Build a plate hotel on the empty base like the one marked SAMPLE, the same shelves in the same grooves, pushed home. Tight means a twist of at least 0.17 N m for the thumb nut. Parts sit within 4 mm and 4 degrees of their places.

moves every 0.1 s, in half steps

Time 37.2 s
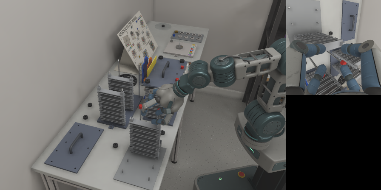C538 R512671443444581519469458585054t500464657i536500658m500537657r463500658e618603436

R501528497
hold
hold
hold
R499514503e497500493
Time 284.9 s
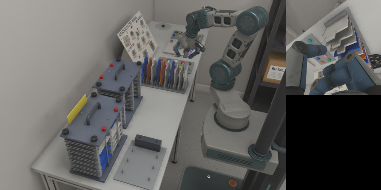C538 R562681576493594533401489511042t500468657i485500628m500528657r523500597e611600502

hold
R500500500
B500500505
B499500516
B497500529
B496500541
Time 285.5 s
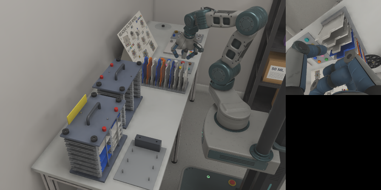C538 R559681574492594532401489508042t500468657i485500628m500528657r523500597e610600501

R499500498 B496500550
R497500499 B495500558
R497500499 B494500565
B494500571
R500500500500498500500 B494500574
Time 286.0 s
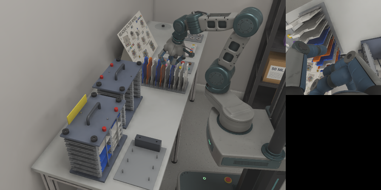C538 R537681555484594530402489484042t500468657i485500628m500528657r523500597e605600498

B494499576
B493499575
B493500572
B494500568
B495500562
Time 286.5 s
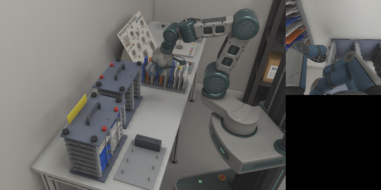C538 R521681531477594525410489459042t500468657i485500628m500528657r523500597e600600492

B495500554
B496500543
B497500533
B498500521
R501500502 B499500510
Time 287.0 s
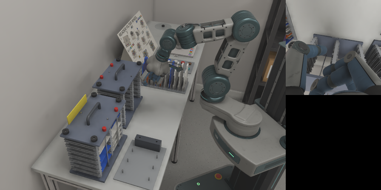C538 R513681511473594520419489443042t500468657i485500628m500528657r523500597e598600488

R502500504500502500500 B496500503
B488500504
B478500510
B469499516
B461499520
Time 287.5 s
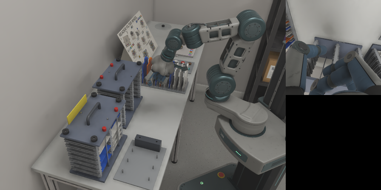C538 R520681512473594519420489441042t500468657i485500628m500528657r523500597e606600491

R499498498 B453499522
B446499525
B441498529
B437498531
B434498530
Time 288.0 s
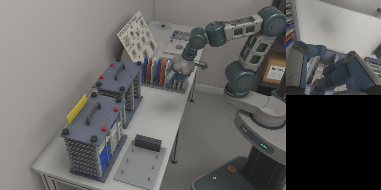C538 R544681513471594517426489433042t500468657i485500628m500528657r523500597e631600501

B434498530
B434498531
B436498530
B440498528
B445498525
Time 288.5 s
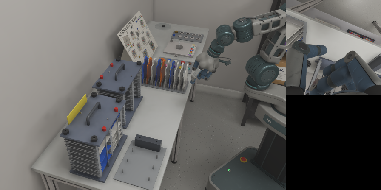C538 R571680518469594513435489425042t500468657i485500628m500528657r523500597e660600517

B451499522
B458499518
R500502500 B467499515
B476499511
B485499505
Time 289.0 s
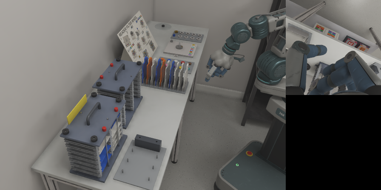C538 R588681523468594511440489420042t500468657i485500628m500528657r523500597e676600528

hold
R497500499
hold
hold
hold
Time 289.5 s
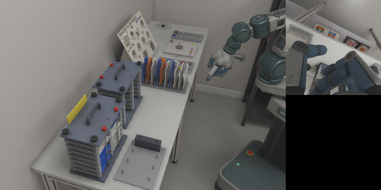C538 R588681524468594511440489420042t500468657i485500628m500528657r523500597e677600529

hold
R489502525501496502500 B500500500
R478504554503490501500
R465502579505480502500
R454500594509472505500
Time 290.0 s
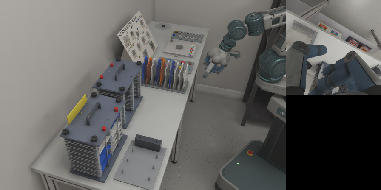C538 R585681532468594510445490417042t500468657i485500628m500528657r523500597e674599531

R453500602511474506500
R454504605511480506500
R458508604511486504500
R461510605509488505500
R465516600509488505500
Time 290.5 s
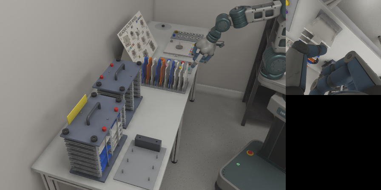C538 R573683562462592512463497407042t500468657i485500628m500528657r523500597e663598538

R471522589507490506500
R482532558504494505500
R492538527504496505500
R499528507
hold
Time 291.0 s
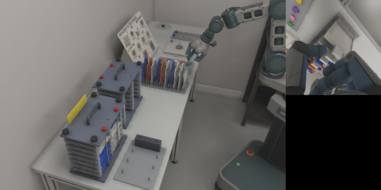C538 R569690576459590514469500405042t500468657i485500628m500528657r523500597e656600544

hold
hold
R501510497
R501522497
R499526498
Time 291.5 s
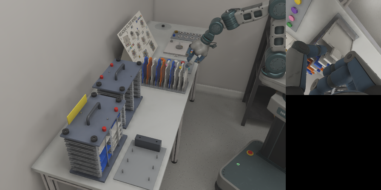C538 R569693575458590514469500405042t500468657i485500628m500528657r523500597e656600544

R499520498
R500512500
hold
hold
hold
Rt500509503m500493501
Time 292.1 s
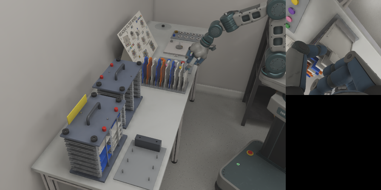C538 R569696575458590514469500405042t500468657i485500628m500528657r523500597e654600545

Rt500513500m500485494
Rt500515499m500484494
Rt500519494m500485493
Rt500520493m500485492
hold
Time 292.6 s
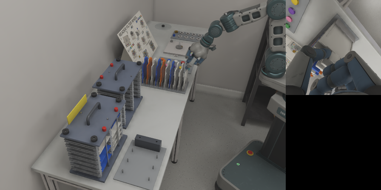C538 R569696575458590514469500405022t500481659i485500628m500522657r523500597e654600545

Rm500482490
Rm500480490
Rt500514493m500479489
hold
hold
Ri504500507
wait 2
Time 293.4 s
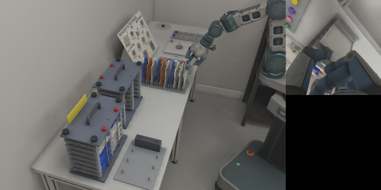C538 R569696575458590514469500405022t500482659i489500634m500523657r523500597e654600545

Ri503500505
Ri502500505
Ri502500505
hold
hold
hold
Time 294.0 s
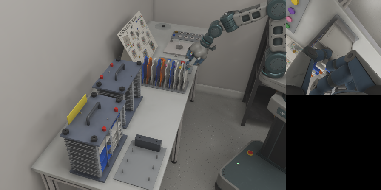C538 R569696575458590514469500405022t500482659i492500641m500523657r523500598e654600545

R502468499
R501440497500504500500
R500444489493516503500
R497466477485528506500
R496484467481534506500
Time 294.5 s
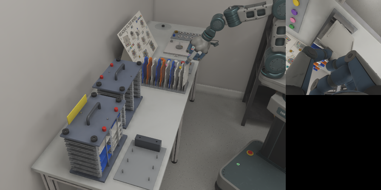C538 R568685572457589514456493411022t500482659i492500641m500523657r523500598e659599542

R498492460481536506500
R497498453480538504500e505498487
R497500449477538503500
R497504443476540504500
R495504434474542505500
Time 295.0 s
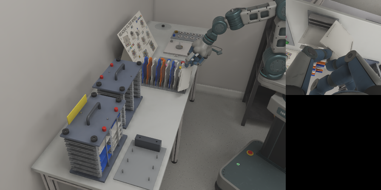C538 R567685558457590511428474435022t500482659i492500641m500523657r523500598e660598537

R490506422472552506500
R485510415468564507500
R477514414469572514500
R471518419472574521500
R466520428476572526500
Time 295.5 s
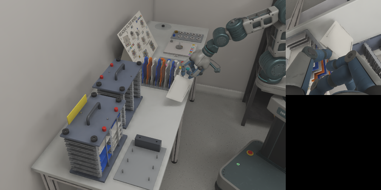C538 R562688539454588513411455490022t500482659i492500641m500523657r523500598e656598526

R460522434479572531500i503500505
R456526441483570536500
R456528445485566540500
R457530447484558542500i505500506
R460534448480552544500i507500507
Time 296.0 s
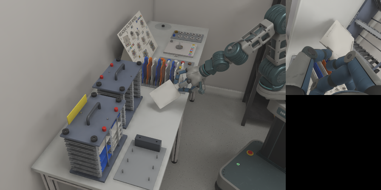C538 R550695524441574532442433547022t500482659i491500642m500523657r523500598e642600508

R463538446478546545500i509500508
R467542445474540544500
R472548442469534544500
R477552442467530545500
R480556439465524544500
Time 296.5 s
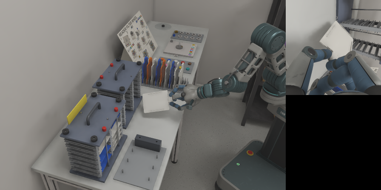C538 R540708507426555539496439579022t500482659i492500642m500523657r523500598e624611485

R482560438459518542500
R482560440457516541500
R481560443454514540500
R476558445450512541500
R471554454450512540500
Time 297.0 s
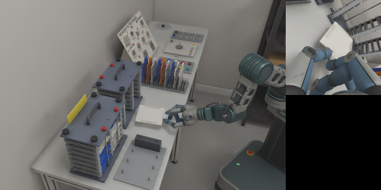C538 R535721493414541531522475594022t500482659i492500642m500523657r523500598e611632465

R463538475460510528500
R458520494473506518500
R472508506485504511500
R490502507
hold
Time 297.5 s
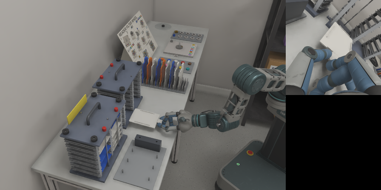C538 R527726490410533528530500595022t500482659i492500642m500523657r523500598e606643463

hold
hold
hold
R496500502499500498500
R495500504498502495500
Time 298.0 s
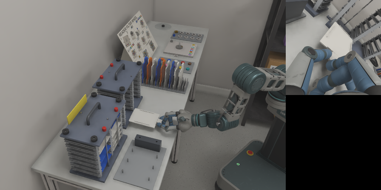C538 R527727490410534528530500595022t500482659i492500642m500523657r523500598e606643464

R496500506497502493500
R497500503499502492500
R496498502
R498498501499500498500
hold
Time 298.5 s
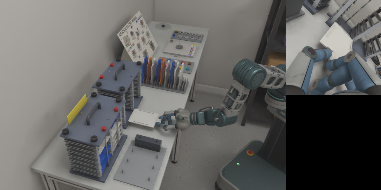C538 R526727491412539529531500595022t500482659i492500642m500523657r523500598e606639466

hold
R492500501
R485498505
R481498506
R485498505
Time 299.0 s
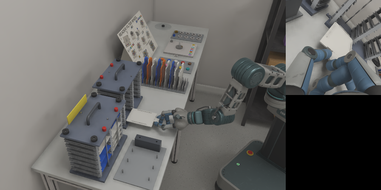C538 R523726492412539529531500595022t500482659i492500642m500523657r523500598e606639468

R491500504
hold
hold
hold
R479498507498500501500
R455500513
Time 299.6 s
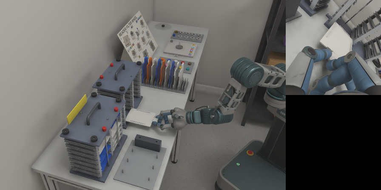C538 R522727492412539528531500595022t500482659i492500642m500523657r523500598e605640470

R431500522
R419500525
R414500527
R417498525
R435498520
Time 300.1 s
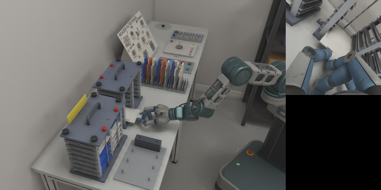C538 R500727499412539529532501595022t500482659i492500642m500523657r523500598e599646481

R454498514
R467500510
R475498509
R487500506
hold
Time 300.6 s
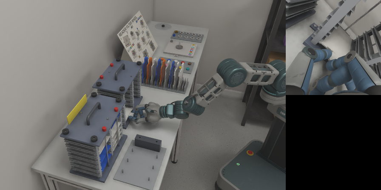C538 R492727502412539529531501595022t500482659i492500642m500523657r523500598e597650485

R497498499i504500504
Ri507500506
Ri509500507
Rt500497498i497500495m500503499
Rt500490498i495500494m500508500
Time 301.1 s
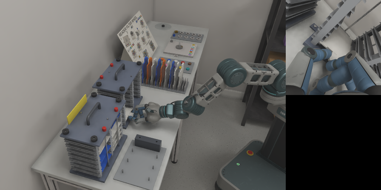C538 R491726502412539528531501595025t500480658i491500640m500525656r523500598e597650485

R500500500t500490497i495500494m500507499
R502502499500498500500t500490497m500507500
Rt500490501m500501501
R500500500500500500500t500494502m500499501
Rt500498502m500497501
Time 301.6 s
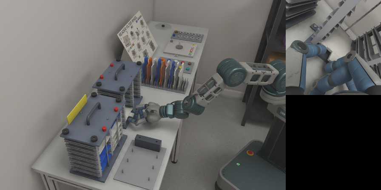C538 R491727502412539528531501595045t500466657i489500637m500530657r523500598e596650486

hold
hold
hold
R526498495505498498500
R549496492512494493500
R557482506529484481500
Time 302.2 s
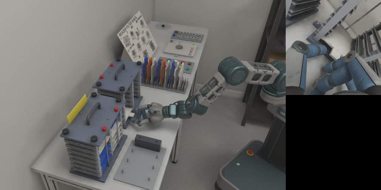C538 R496726501412540528529497596042t500467657i489500637m500528657r523500598e598646484

R551472532545474469500
R546462554553468461500e529414566
R542458560554464459500
R540456566550460460500
R540454566549458463500
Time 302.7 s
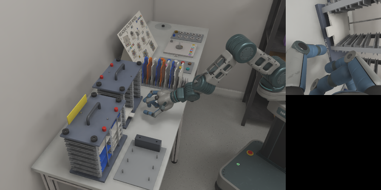C538 R509717513420555524492451587042t500467657i489500637m500528657r523500598e606626499

R542452567547456464500
R543452568548456466500
R543450568546452466500
R546448569545450469500
R549446572544446472500
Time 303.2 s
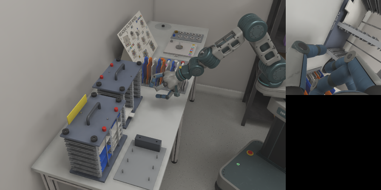C538 R521704531430569520445431546042t500467657i489500637m500528657r523500598e620611517

R552446573543444473500
R555446574543444473500
R557448575543442474500
R559452575543440474500
R560456576543440474500
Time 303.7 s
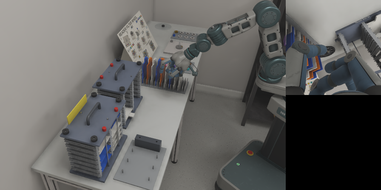C538 R536691549439578515421441483042t500467657i489500637m500528657r523500598e638603531

R562462577543438474500
R564468577543438474500
R566474576541436473500e547494543
R565482574538436472500
R561496569536436473500
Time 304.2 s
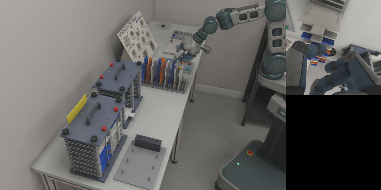C538 R552684567449585514435473429042t500467657i489500637m500528657r523500598e651601541

R550512559533438475500
R531532536522454481500
R514542518512472488500
R506532504506488493500
hold
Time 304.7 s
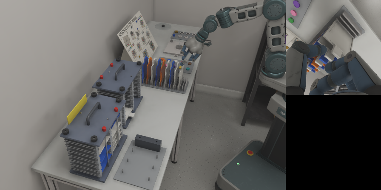C538 R562690577458590513468499405042t500467657i489500637m500528657r523500598e651602546

hold
hold
R498510501
R499520503
R501524502503500501500
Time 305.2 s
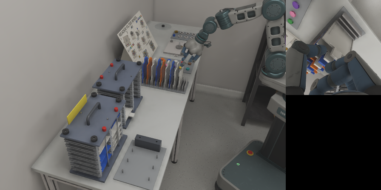C538 R562693578459590513468500405042t500467657i489500637m500528657r523500598e650602547

R501522502
R499514498500500500500
hold
hold
hold
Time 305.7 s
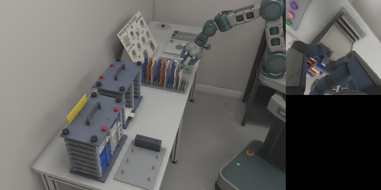C538 R562696578459590514468500405042t500467657i489500637m500528657r523500598e648603547

Rt500509503m500493501
Rt500513500m500486494
Rt500515499m500485494
Rt500519494m500485493
Rt500520493m500485492
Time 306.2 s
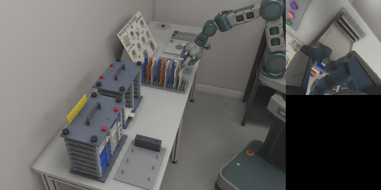C538 R562696578459590514468500405023t500480659i489500637m500521656r523500598e648603547

Rt500519492
Rt500517493m500482490
Rt500515493m500480490
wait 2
Ri505500506
Ri504500506m500480489
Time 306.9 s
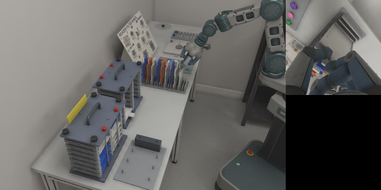C538 R562696578459590514468500405022t500482659i490500638m500523656r523500598e648603547

hold
Ri503500505
Ri504500505
Ri505500506
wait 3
R495476483
R488454464500502500500
R485446452497510503500
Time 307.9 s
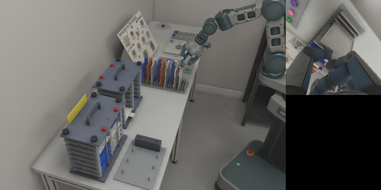C538 R561691574459590514468500405022t500482659i491500642m500523656r523500598e650602544

R488454453493518505500
R489468455488528507500
R491482454485536506500
R493494449483544505500
R492500442479550507500
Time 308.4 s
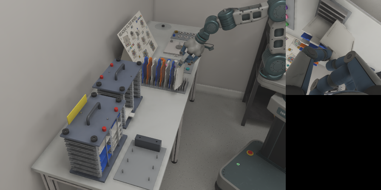C538 R558684561458589516443488419022t500482659i491500642m500523656r523500598e651600537

R492506432475560507500
R490510423474568509500
R487516421473572514500e482500460
R488518422475572518500
R486518428475570522500
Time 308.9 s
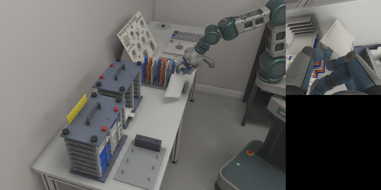C538 R555686544459589520412467465022t500482659i491500642m500523656r523500599e647600526

R484518428477568528500
R484520433479568531500
R484520435478566534500
R483520437479562537500
R482522440478558540500
